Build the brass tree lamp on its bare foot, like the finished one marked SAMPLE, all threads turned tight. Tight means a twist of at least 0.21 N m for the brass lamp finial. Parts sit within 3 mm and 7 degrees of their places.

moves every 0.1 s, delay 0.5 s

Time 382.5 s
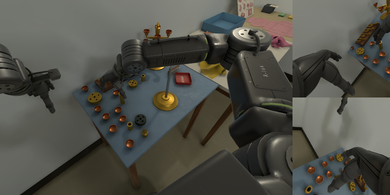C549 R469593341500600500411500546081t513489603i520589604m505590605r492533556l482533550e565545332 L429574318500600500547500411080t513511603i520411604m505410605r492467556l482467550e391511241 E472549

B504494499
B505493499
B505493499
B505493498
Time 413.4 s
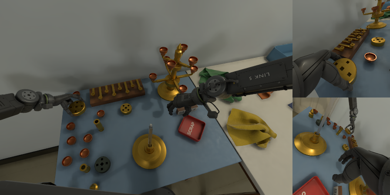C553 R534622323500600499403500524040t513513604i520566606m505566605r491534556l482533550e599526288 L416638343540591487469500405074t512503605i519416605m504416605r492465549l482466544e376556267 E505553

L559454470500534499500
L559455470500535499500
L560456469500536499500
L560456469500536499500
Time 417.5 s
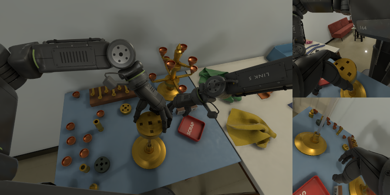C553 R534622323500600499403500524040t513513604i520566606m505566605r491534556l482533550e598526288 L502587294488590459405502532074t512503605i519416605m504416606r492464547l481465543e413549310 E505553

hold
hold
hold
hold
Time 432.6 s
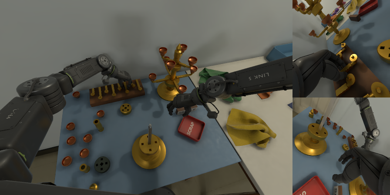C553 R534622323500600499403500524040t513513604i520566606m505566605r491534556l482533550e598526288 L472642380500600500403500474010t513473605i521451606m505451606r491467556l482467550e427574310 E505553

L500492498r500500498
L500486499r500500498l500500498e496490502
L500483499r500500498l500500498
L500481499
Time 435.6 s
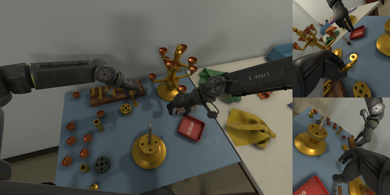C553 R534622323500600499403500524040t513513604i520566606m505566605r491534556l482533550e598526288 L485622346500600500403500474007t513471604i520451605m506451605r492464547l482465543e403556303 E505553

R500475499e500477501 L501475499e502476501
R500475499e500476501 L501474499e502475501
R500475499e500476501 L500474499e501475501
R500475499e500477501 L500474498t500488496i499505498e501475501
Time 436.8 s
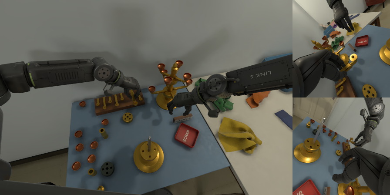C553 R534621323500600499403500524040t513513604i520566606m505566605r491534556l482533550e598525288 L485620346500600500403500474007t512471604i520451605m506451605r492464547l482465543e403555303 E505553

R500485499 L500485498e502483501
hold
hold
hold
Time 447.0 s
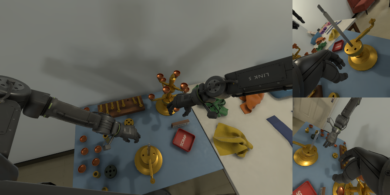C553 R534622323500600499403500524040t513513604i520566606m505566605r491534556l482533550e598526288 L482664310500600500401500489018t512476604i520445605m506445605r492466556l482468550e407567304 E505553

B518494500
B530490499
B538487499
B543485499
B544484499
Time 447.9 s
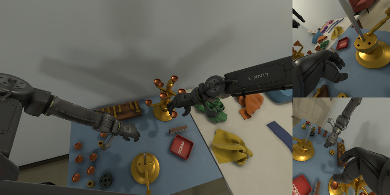C553 R534622324500600499403500524040t513513604i520566606m505566605r491534556l482533550e598527287 L482664312500600500401500489018t512476604i520445605m506445605r492466556l482468550e408566303 E505553

hold
hold
hold
hold
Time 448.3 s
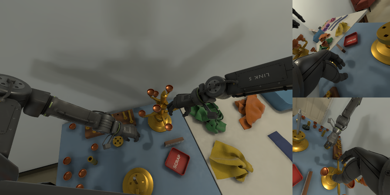C553 R533623322499600499403500524040t513513604i520566606m505566605r491534556l482533550e597526285 L482664310500600500401500489018t512476604i520445605m506445605r492466556l482468550e406566301 E505553

R501501503500500500500
hold
hold
hold
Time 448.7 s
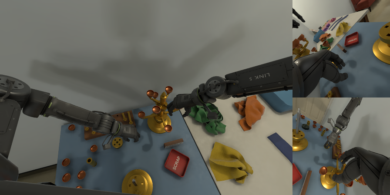C553 R534622323500600500403500524040t513513604i520566606m505566605r491534556l482533550e599526289 L482663311500600500401500489018t512476604i520445605m506445605r492466556l482468550e408566305 E505553

L497500509500499500500
L496501522500498500500
L493502539500497500500
L491503551500495500500
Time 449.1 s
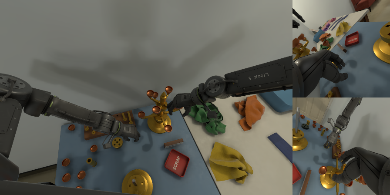C553 R534622323500600499403500524040t513513604i520566606m505566605r491534556l482533550e598526288 L482664311500600500401500489018t512476604i520445605m506445605r492466556l482468550e408566304 E505553

L489504561501493500500
L488505565501492500500
L488508566501492500500
L489511563501492500500
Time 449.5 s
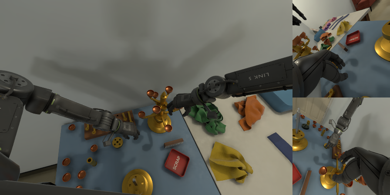C553 R534622324500600500403500524040t513513604i520566606m505566605r491534556l482533550e599526289 L482664316500600500401500488018t512476604i520445605m506445605r492466556l482468550e410565306 E505553

L490516553501494501500
L492519542501495501500e522531499
L494521526e515532495
L496520513e509530493
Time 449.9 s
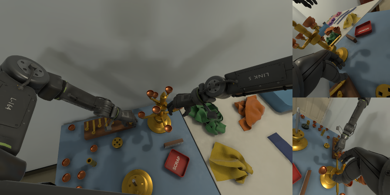C553 R534622323500600500403500524040t513513604i520566606m505566605r491534556l482533550e598526288 L478666334501600500402501481018t512476604i520445605m506445605r492466556l482468550e420559312 E505553

L498514504e505522495
L499508500
hold
hold
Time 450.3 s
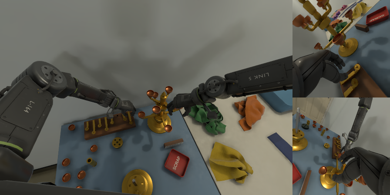C553 R534622323500600500403500524040t513513604i520566606m505566605r491534556l482533550e598526288 L476671352500600500403500475018t512476604i520445605m506445605r492466556l482468550e429565313 E505553

hold
hold
hold
hold
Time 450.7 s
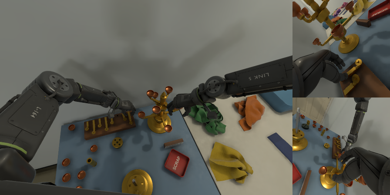C553 R534622323500600500403500524040t513513604i520566606m505566605r491534556l482533550e598526288 L475675354500600500404500474018t512476604i520445605m506445605r492466556l482468550e431572312 E505553

hold
L500505498
L500510498499499500500
L500514498
L500515499e508521493
L500516499
L500515499
L499510499
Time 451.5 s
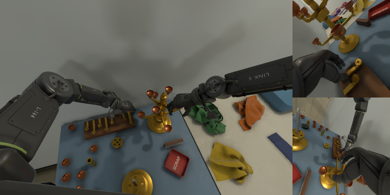C553 R534622323500600500403500524040t513513604i520566606m505566605r491534556l482533550e598526288 L475676354500600500404500473018t512476604i520445605m506445605r492466556l482468550e431572312 E505553

hold
hold
L500500499
hold
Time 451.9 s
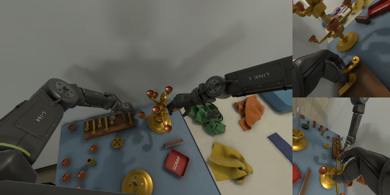C553 R534622323500600500403500524040t513513604i520566606m505566605r491534556l482533550e598526288 L475681354500600499404500473018t512476604i520445605m506445605r492466556l482468550e433578310 E505553

hold
hold
hold
Lt500495500i500504500m500505500
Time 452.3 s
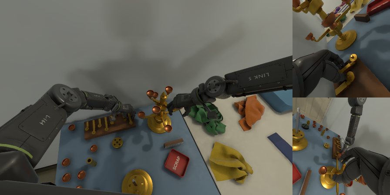C553 R534622323500600500403500524040t513513604i520566606m505566605r491534556l482533550e598526288 L475684354500600499404500473018t512476604i520445605m506445605r492466556l482468550e434581308 E505553

hold
Lt500495500i500504500m500505500
Lt500495500i500504500m500505500
Lt500500499i500504501m500501500
Lt500500499i500503500
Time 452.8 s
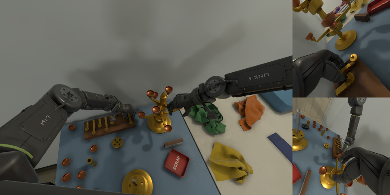C553 R534622323500600500403500524040t513513604i520566606m505566605r491534556l482533550e598526288 L475684354500600499404500473018t512476604i520445605m506445605r492466556l482468550e435582308 E505553

Lt501493498i499501499m499503498
Lt501487497i499502498m499505498r500500498l500499499
Lt502484496i499504498m499507497l500500498
Lt501487496i499505498r500500497l501500498
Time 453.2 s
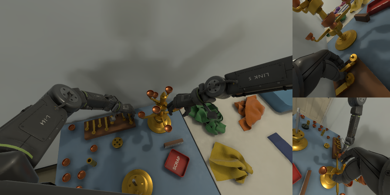C553 R534622323500600500403500524040t513513604i520566606m505566605r491534556l482533550e598526288 L475684354500600500404500473010t512472605i520450605m506450606r492466556l482468550e435581309 E505553

L500496499i499506498m500507497l501500498
L500491499r500500498l501500498
L500486499r500500498l500500498e490490503
L500483498
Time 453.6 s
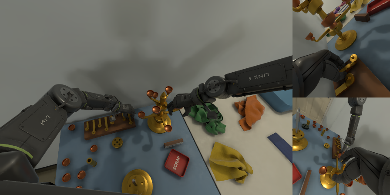C553 R534622323500600500403500524040t513513604i520566606m505566605r491534556l482533550e598526288 L475684354500600499404500473008t513472604i520450605m505451605r492466555l482467549e435582308 E505553

L499480498r500500498l500500498
L500479498
L499475495500502499500r500500498l500499498e484482503
L500471488500505499500e479477502
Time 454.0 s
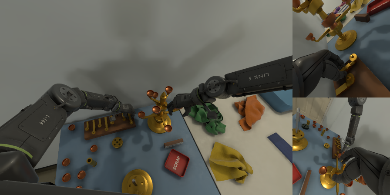C553 R534622323500600500403500524040t513513604i520566606m505566605r491534556l482533550e598526288 L475683354500600500404500473007t513471605i520450605m505451605r492466552l483467547e434581309 E505553

L500467475500511500500e475472502
L500467459499519500500r500499499l500499499e475467501
L500471445499526500500e478467500
L500476435498532500500e482474499
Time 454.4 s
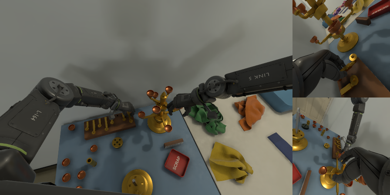C553 R534622323500600500403500524040t513513604i520566606m505566605r491534556l482533550e598526288 L475677354500600500404500472007t513471605i520450605m505451605r492467550l483467545e430575310 E505553

L500482430498537500500e483483496
L500487427497541500500t500488496r499499499l500499500e487491496
L499492427497543500500e491498496
L498496427497544501500e495503497
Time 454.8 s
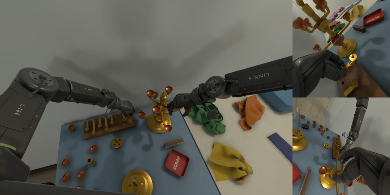C553 R534622323500600500403500524040t513513604i520566606m505566605r491534556l482533550e598526288 L475668348500600500402500482007t513471605i520450605m505451605r492466548l482466543e422566311 E505553

L497499428498545501500e499508498
L497501428498545501500e501512498
L497502427498545501500e505516499
L497502426498544502500e507519499
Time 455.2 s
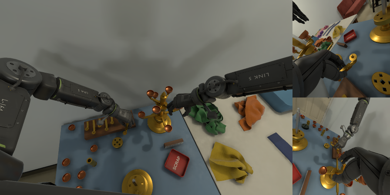C553 R534622323500600500403500524040t513513604i520566606m505566605r491534556l482533550e598526288 L475662327500600499402500520007t513471605i520450605m505451605r492465548l482465543e416559310 E505553

L497500426499542502500e508522498
L497496427499539502500e507523497
L499486431499534501500e503522495
L501473439499528501500e498519493
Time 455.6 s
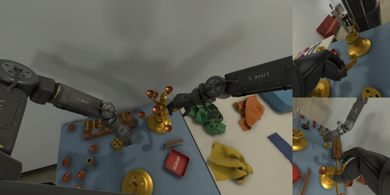C553 R534622323500600500403500524040t513513604i520566606m505566605r491534556l482533550e598526288 L474661304498600498423500563007t512471605i520450605m505451605r491465547l482464543e414560309 E505553

L503473452500520501500e494519491
L503485466500512500500e497519491
L502501479e500519492
L502512488
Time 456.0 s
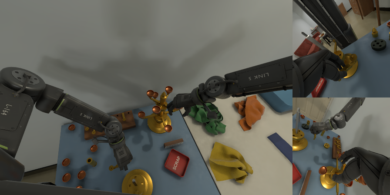C553 R534622323500600500403500524040t513513604i520566606m505566605r491534556l482533550e598526288 L473661281495600498460500592007t512471605i520450605m505451605r491465547l482464543e416566309 E505553

L501514495
hold
hold
hold
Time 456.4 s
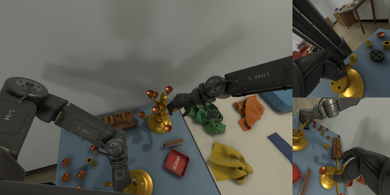C553 R534622324500600500403500524040t513513604i520566606m505566605r491534556l482533550e598526288 L473654265494600499485500599007t512471605i520450605m505451605r491465547l482464543e415572306 E505553

hold
hold
hold
L500500499
